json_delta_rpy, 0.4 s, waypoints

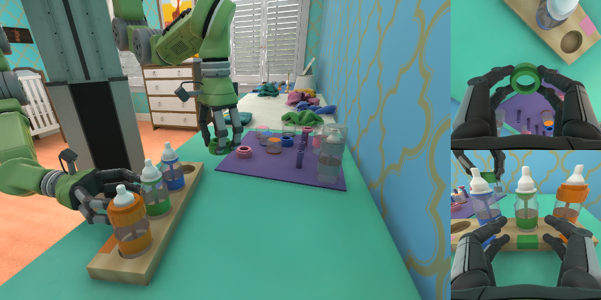R 498 106 59, 51 85 -14, 86 -51 0, 61, tips 18 -38 146, 18 39 146, -18 39 146, -18 -38 146. L 488 319 135, 0 0 -100, -99 -12 0, 35, tips 19 25 146, 18 -26 146, -18 -26 146, -18 25 146. Base. Camera 925 160 322, -85 33 -40, 38 92 -5

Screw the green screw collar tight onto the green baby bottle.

{"right": {"position": {"x": -0.5, "y": 0.0, "z": 0.0}, "grip": 0.49, "thumb": {"thumb_x": 0.0, "thumb_y": -0.2, "thumb_z": 0.0}, "index": {"index_x": 0.0, "index_y": 0.8, "index_z": 0.0}, "middle": {"middle_x": 0.0, "middle_y": 0.9, "middle_z": 0.0}, "ring": {"ring_x": 0.0, "ring_y": -0.2, "ring_z": 0.0}}, "left": {"position": {"x": 18.5, "y": -71.8, "z": 28.2}, "rotation": {"roll": -0.5, "pitch": 0.4, "yaw": 25.8}, "grip": 0.16, "thumb": {"thumb_x": -0.7, "thumb_y": -23.1, "thumb_z": -9.3}, "index": {"index_x": 0.0, "index_y": 34.1, "index_z": -14.7}, "middle": {"middle_x": 0.0, "middle_y": 34.0, "middle_z": -14.7}, "ring": {"ring_x": 0.0, "ring_y": -34.3, "ring_z": -15.5}}, "base": {"forward": 0.0, "left": 0.1, "turn_left": 0.0}}
